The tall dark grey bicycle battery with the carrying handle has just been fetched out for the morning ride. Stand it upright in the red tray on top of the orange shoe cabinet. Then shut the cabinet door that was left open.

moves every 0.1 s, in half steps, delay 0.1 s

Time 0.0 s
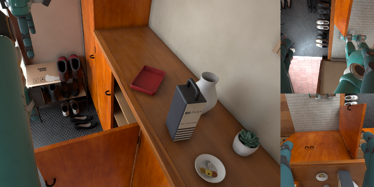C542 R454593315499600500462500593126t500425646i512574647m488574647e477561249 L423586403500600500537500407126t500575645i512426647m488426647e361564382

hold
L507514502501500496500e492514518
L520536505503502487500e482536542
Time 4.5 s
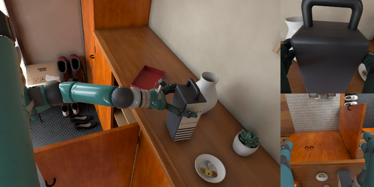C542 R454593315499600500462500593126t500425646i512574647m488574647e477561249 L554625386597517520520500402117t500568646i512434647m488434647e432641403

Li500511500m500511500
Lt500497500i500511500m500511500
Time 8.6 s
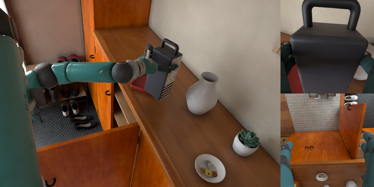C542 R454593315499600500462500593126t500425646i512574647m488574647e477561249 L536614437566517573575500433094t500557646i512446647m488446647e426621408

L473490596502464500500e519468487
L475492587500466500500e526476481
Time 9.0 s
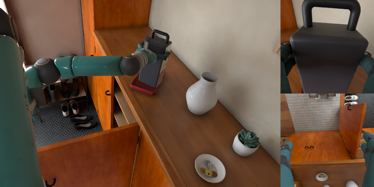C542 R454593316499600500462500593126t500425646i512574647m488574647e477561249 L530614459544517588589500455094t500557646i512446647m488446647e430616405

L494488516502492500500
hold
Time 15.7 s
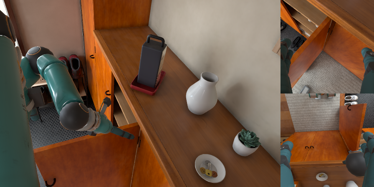C542 R454593315499600500462500593126t500425646i512574647m488574647e477561249 L490652366541580544581491442126t500575645i512426647m488425647e427607405

L477572440478506510500e517532496
L483586467482506509500e502540508
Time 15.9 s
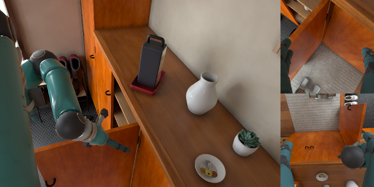C542 R454592315499600500462499593126t500425646i512574647m488574647e477561249 L488659359539585537580488442126t500575645i512426647m488425647e429610404

L490600492484506508500
L496598507485504506500
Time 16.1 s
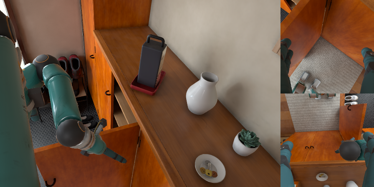C542 R454592315499600500462499593126t500425646i512574647m488574647e477561249 L487670357537588530579487440126t500575645i512426647m488425647e428616406

L493596514487504505500
L491566523490504502500
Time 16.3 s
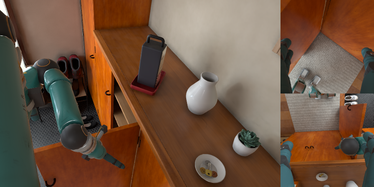C542 R454593315499600500462500593126t500425646i512574647m488574647e477561249 L486681358535590525579486440126t500575645i512426647m488426647e426622408

L489534530494502501500
L493512520
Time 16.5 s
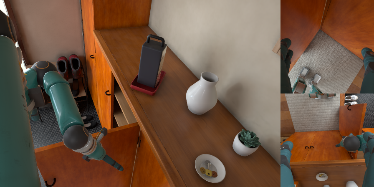C542 R454593315499600500462500593126t500425646i512574647m488574647e477561249 L485685362535591523578485440126t500575645i512426647m488426647e422623410

hold
hold
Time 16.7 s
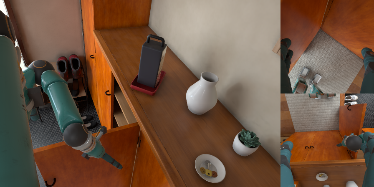C542 R454593315499600500462499593126t500425646i512574647m488574647e477561249 L484686362535591523578485440126t500575645i512426647m488426647e421623411

L500500500
L499500504
L493502520502504500500
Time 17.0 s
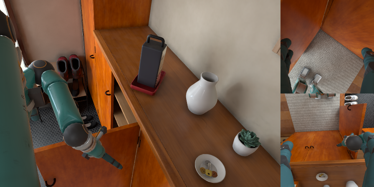C542 R454593315499600500462500593126t500425646i512574647m488574647e477561249 L484686363535591523578485440126t500575645i512426647m488426647e421623411

L487504538506506499500
L482504550508508498500
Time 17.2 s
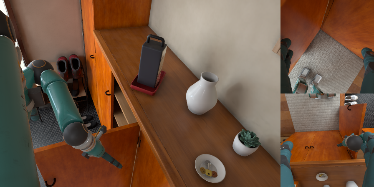C542 R454593315499600500462499593126t500425646i512574647m488574647e477561249 L484686365536591523577485438126t500575645i512429648m488426647e417623412

L480506561510512498500i500496498
L481506563510514498500i500495498
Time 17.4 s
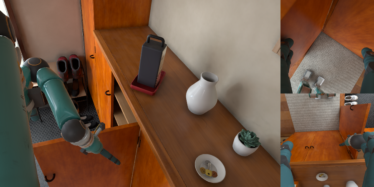C542 R454593315499600500462499593126t500425646i512574647m488574647e477561249 L481686371537590525575487435126t500575645i512429648m488426647e411622415

L484508560509514496500
L488508557511516495500i500498499e445482512
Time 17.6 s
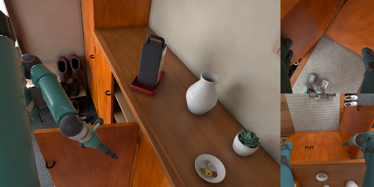C542 R454593315499600500462500593126t500425646i512574647m488574647e477561249 L480687378539588526571488431126t500575645i512426647m488426647e404620417

L490508558512516497500i500500499
L492506560512514497500i500501500
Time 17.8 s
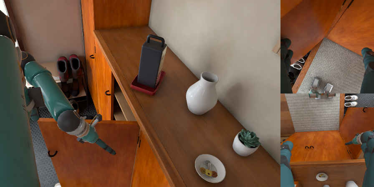C542 R454593315499600500462499593126t500425646i512574647m488574647e477561249 L478688384542586527567491426126t500575645i512426647m488426647e398618418

L493508562511514495500
L495510561511516495500i500499500
